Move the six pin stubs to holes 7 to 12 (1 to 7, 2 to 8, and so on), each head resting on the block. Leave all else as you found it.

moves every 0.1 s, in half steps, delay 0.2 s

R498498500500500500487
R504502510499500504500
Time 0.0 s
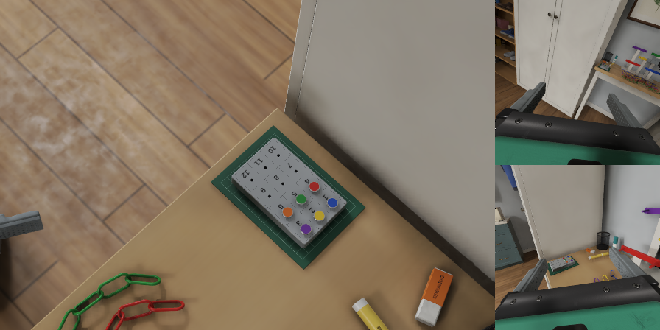C566 R463674299595508529530488405108e322653305 L384686472591514461463488408110e259675439

R512506526497500509486 L498498500
R526510546496500515500
R541516562495498521487
R547518565496498523500
R546518557496498523500e623388334
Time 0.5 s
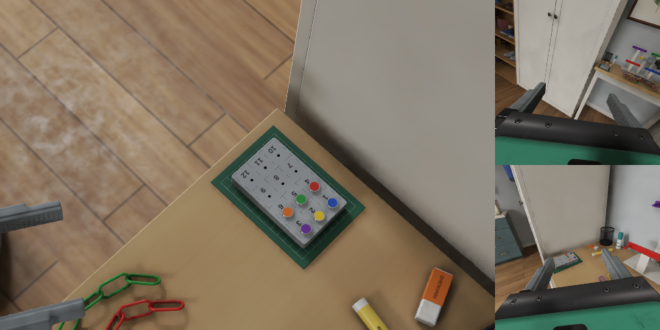C566 R469676308594519529532489406071e327646290 L384686472591514461463488408110e259675439

R545520549495498521487e648392362
R553528550494500523500e666412402
R562530555492500528486e678432438
R569534551493498530500e685436465
R573536547493498530487e688432487
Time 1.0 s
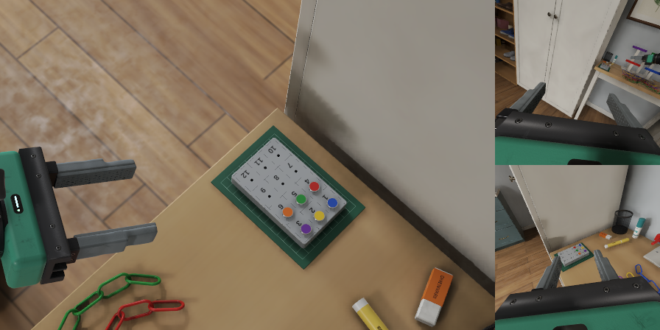C566 R485685324585544528535492407044e367622258 L384686472591515461463488408110e259675439

R574538543493498530500
R575538536493498530487
R576540528495498529500
R573544524495498529500
R561536514494500523500
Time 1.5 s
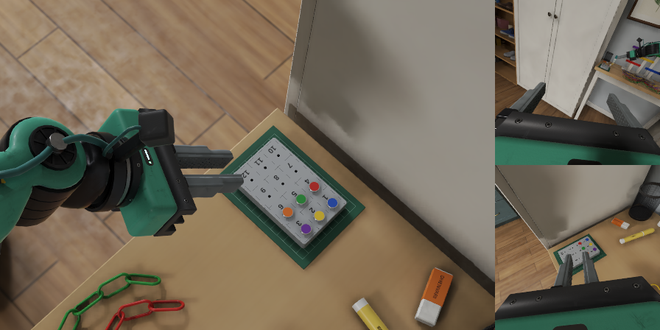C566 R504696333571565527538496407018e416604263 L385686472591515461463488408110e259675439

R545524503495500517500e575472548
R534522498496500515500e547492537
R532522499496498515500e536504533
R536526496496498515500e527518530
R540530495496500515500e524532533
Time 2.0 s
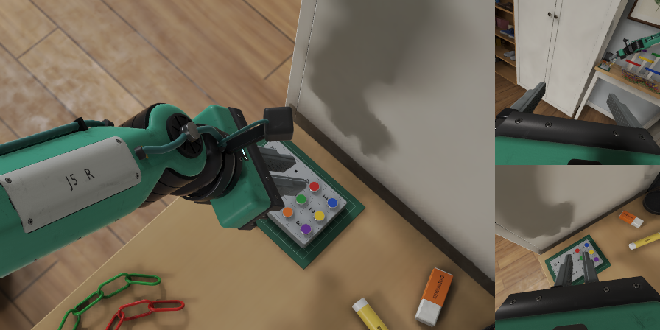C566 R519705334559577524539499408018e437598276 L384686472591515461463488408110e259675439

R534526498498500511500
R522516498
R508508499
hold
hold
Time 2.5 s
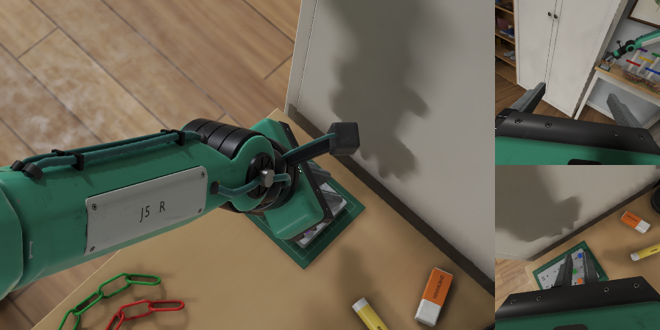C566 R527712333553582522539500408018e441604281 L385686472591515461463488408110e259675439

hold
R498498500
hold
R500502500
R511518502
R517530505
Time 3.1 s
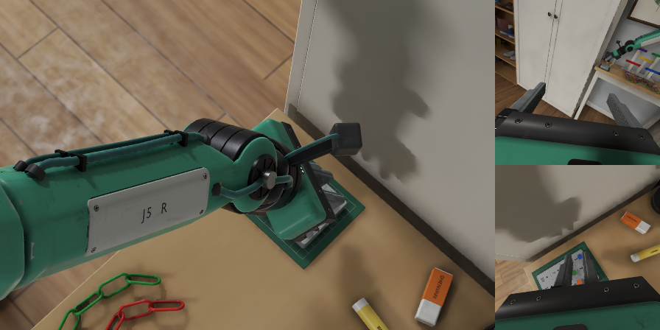C566 R528712333553582522539500408018e441605282 L385686472591515461463488408110e259675439

R513526506
R507516503
hold
hold
hold
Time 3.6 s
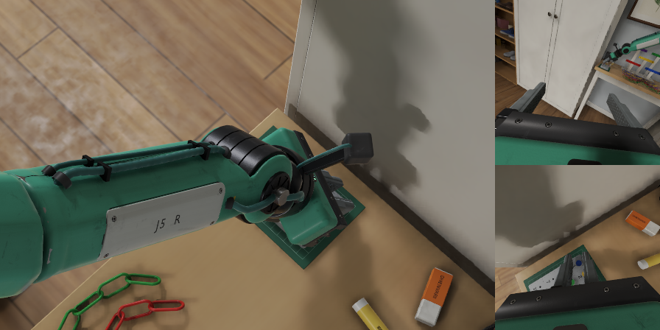C566 R531718334553582522539500408018e441612286 L385686472591515461463488408110e259675439

hold
hold
R496494499
hold
hold
hold
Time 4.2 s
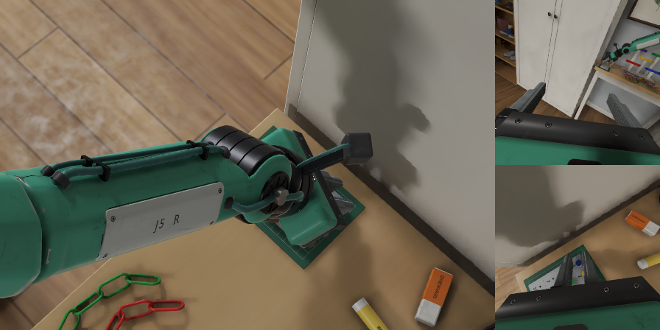C566 R531718334553582522539500408018e441612286 L385686472591515461463488408110e259675439

R496502503
R496504503
R496504501
R496502499
hold
R498498500
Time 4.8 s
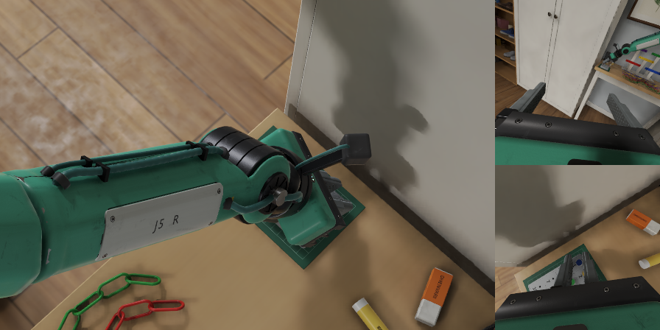C566 R530719334553582522539500408018e441613286 L385686472591515461463488408110e259675439

R498498500500500500492
hold
hold
hold
R496496501500500500497
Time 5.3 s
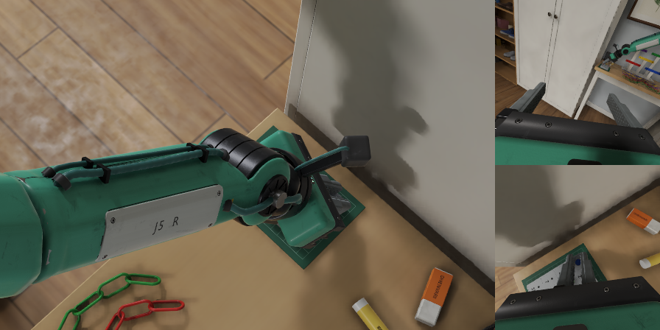C566 R531720334553582522539500408012e441613286 L385686472591515461463488408110e259675439

R496490501
R496486501
R498484500
R498484500
R498488500
R496494501
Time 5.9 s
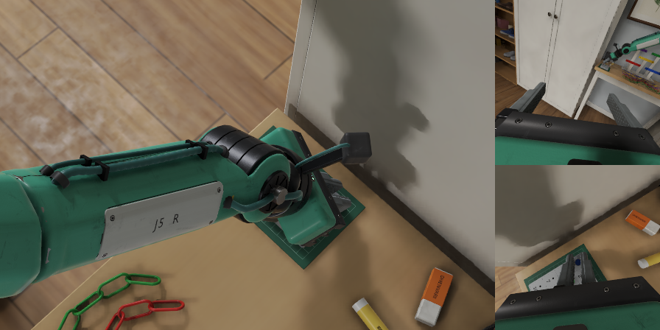C566 R531717334553582522539500408012e441611285 L385686472591514461463488408110e259675439

hold
hold
R489494508
R479490518
R463492532
